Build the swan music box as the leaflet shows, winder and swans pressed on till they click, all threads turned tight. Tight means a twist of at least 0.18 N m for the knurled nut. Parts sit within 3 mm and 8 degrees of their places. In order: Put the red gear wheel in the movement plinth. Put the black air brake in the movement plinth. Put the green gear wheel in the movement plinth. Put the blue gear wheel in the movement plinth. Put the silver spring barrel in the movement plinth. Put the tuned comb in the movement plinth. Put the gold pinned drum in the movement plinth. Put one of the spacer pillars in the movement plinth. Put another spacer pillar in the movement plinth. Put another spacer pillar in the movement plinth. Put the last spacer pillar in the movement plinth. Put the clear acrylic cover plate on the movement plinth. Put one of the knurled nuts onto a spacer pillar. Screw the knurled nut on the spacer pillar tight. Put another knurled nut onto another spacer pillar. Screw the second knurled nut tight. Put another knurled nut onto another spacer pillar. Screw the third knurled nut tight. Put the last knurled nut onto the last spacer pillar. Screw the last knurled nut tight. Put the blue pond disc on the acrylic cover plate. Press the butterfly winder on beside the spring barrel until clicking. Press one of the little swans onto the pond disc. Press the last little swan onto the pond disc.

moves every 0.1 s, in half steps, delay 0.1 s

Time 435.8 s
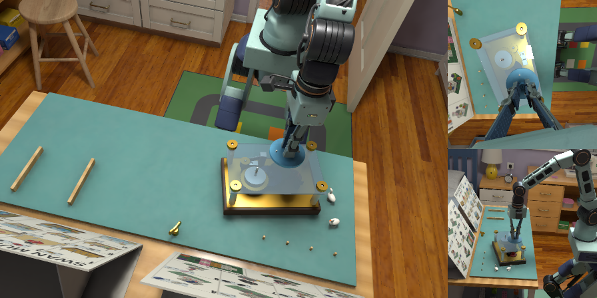C551 R551653377500600500496500600014e562534449

R500510500
R500512500
R500516500
R500518500
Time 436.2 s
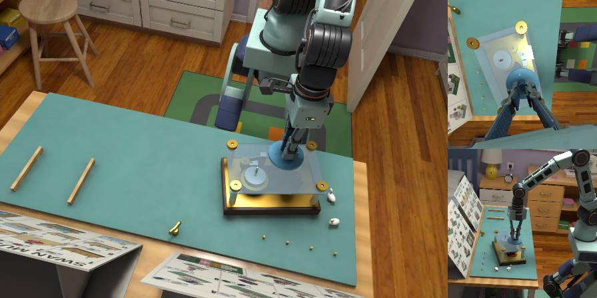C551 R551656377500600500496500600014e562534448

R500514500
R500508500
hold
hold
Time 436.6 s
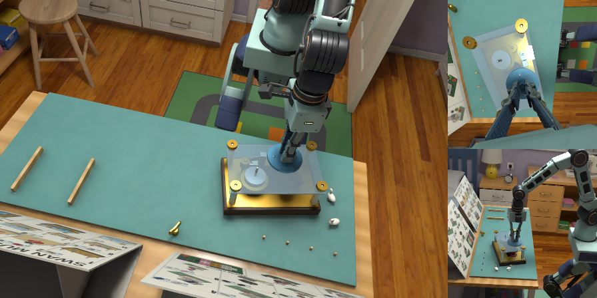C551 R551658377500600500496500600014e562535446

R500502500500500500510
R500502500500500500507
hold
hold
R500496500
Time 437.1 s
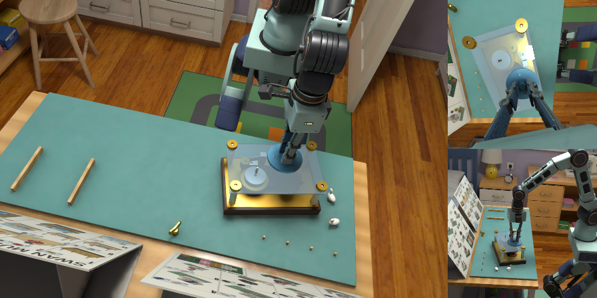C551 R551659377500600500496500600021e562535446

R500480498
R495464495500498500496
R476458485500490500500
R454466472500482500500
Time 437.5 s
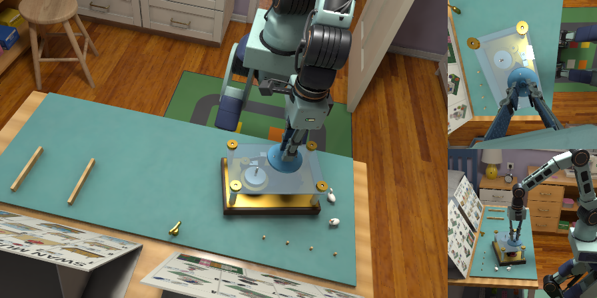C551 R551654377500600500495500600017e562534448

R433484459500474500500
R420502451500468500500
R413510447500466500500
R413510445500466502500
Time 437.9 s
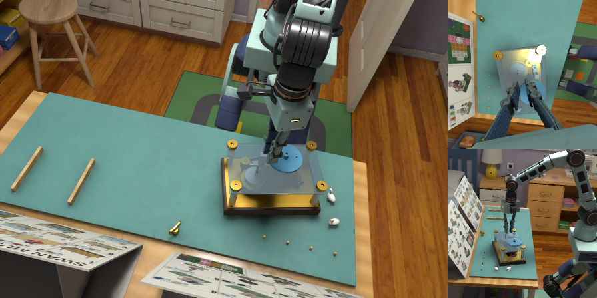C551 R537650369500600500477500597017e558537442

R417510446499466502500
R415510446498464500500
R413510447498466500500
R413510447498466500500
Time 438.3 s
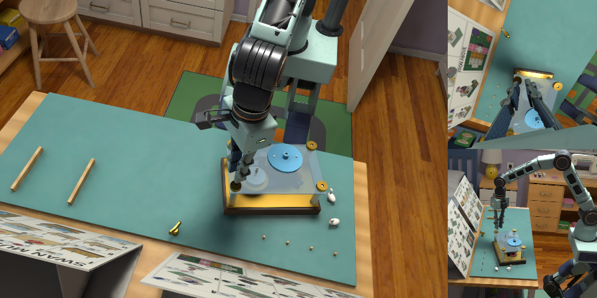C551 R518652357500600501452500588017e549545430

R415510446498466500500
R416514448499466502500
R427526454499470502500
R441538461498476500500
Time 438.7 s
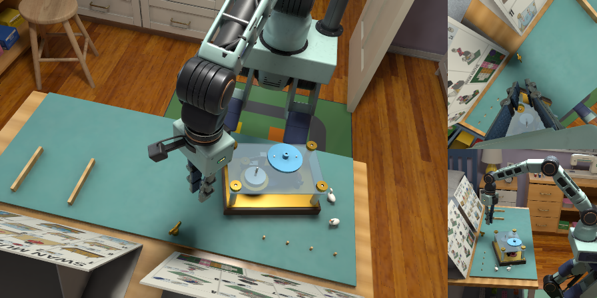C551 R502654347500600501434500575017e537557420

R459548473498484500500
R475552483498490500500
R488540493
R495526497
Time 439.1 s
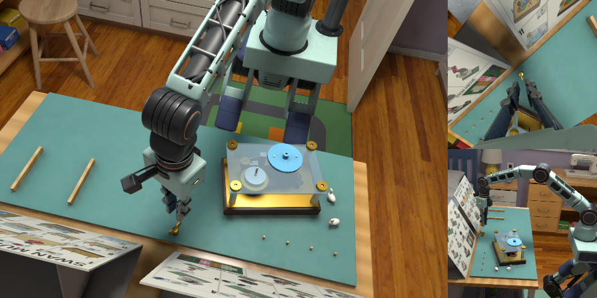C551 R490663340500600501422500563017e529568413

R500514500
R502508500
hold
hold
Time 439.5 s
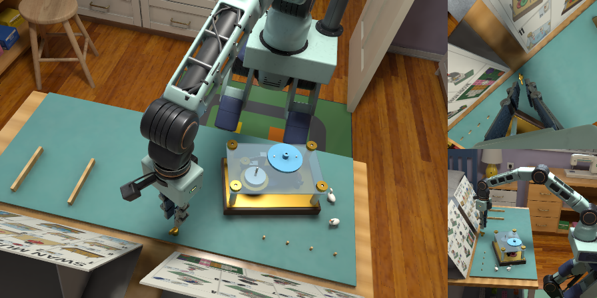C551 R489669339500600500422500562017e529570412

hold
hold
R500500500500498500500
hold
hold
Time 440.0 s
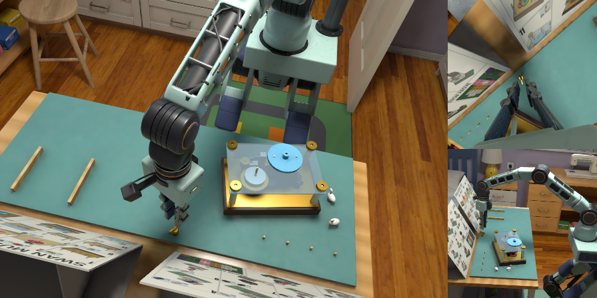C551 R489669339500600500421500562017e529570412

R501516496500502500500
R501532494
R501538494
R499536496
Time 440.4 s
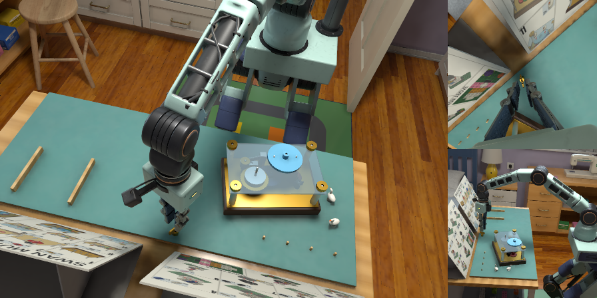C551 R489673338500600500422500562017e529572411

R500530498
R500522500
R500514500
R500506500
